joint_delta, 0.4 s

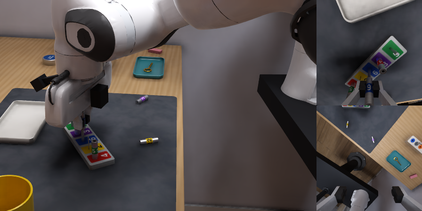R joints 49 -28 -35 138 -6 59 -192, 490 -250 306, 5 20 -98, 52 -84 -15, 80. L joints -5 56 45 79 -42 62 23, 710 31 63, 0 0 -100, -41 -91 0, 12. Camera 627 771 485, -8 -88 -46, -100 8 4

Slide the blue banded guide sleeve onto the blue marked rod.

L503504493505492486505489
